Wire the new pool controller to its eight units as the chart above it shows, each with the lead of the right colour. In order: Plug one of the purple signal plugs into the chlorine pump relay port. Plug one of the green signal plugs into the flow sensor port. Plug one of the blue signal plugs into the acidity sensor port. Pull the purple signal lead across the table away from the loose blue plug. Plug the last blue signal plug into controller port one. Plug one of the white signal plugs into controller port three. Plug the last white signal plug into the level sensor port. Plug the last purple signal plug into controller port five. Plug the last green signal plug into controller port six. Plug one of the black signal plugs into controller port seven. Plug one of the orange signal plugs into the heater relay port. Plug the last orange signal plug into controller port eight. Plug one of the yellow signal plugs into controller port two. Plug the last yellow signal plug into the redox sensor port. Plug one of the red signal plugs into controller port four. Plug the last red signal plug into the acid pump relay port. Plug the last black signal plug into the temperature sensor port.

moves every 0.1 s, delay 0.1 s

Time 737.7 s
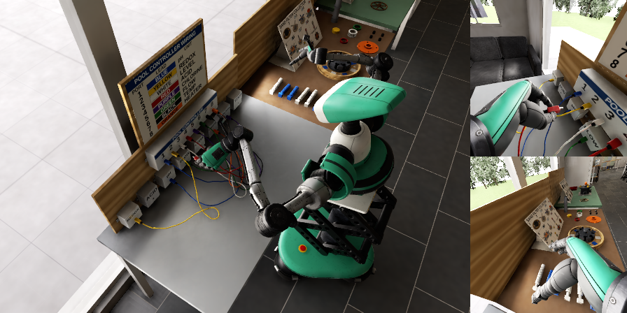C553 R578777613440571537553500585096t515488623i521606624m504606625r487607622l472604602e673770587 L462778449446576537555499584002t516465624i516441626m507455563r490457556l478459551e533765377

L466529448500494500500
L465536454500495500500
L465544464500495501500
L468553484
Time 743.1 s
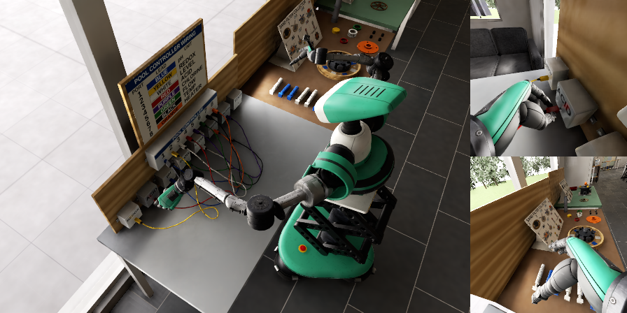C553 R579777613440571537553500585096t515488623i521606624m504606625r487607622l472604602e673770587 L418825434447579530550501586001t515464624i516441625m507455563r490457556l478459551e522772390

hold
L498500503
hold
L498500503
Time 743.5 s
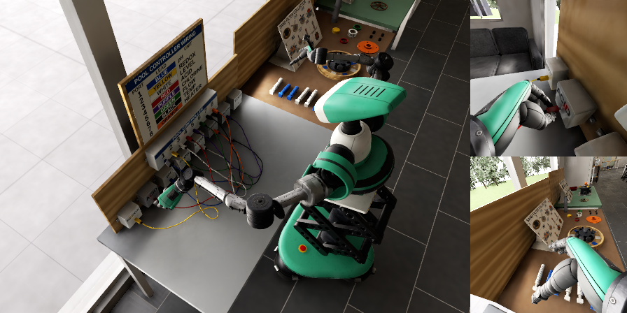C553 R579777613440571537553500585096t515488623i521606624m504606625r487607622l472604602e673770587 L418825434447579530550501587002t515464624i516441625m507455563r490457556l478459551e522771391

Lt504481493i503520492
L498500504500500500500t506469486i506530485l501500501
L497500505500499501500t507464481i508536480
L496500507500498501500t507464481i508536479
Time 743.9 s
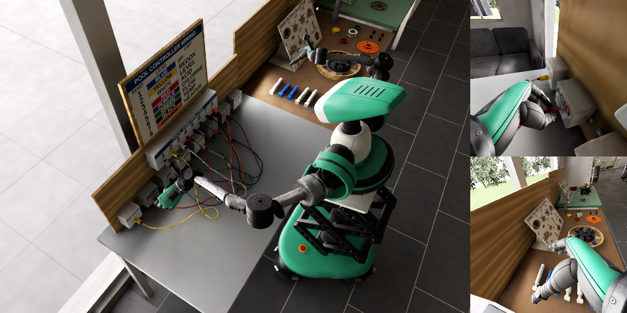C553 R579777613440571537553500585096t515488623i521606624m504606625r487607622l472604602e673770587 L418825435447579530550501587001t515464624i516441625m507455563r490457556l478459551e522771391

L496500508500498500500
L495500508500499500500l500499500
L495501508500499501500
L495501507
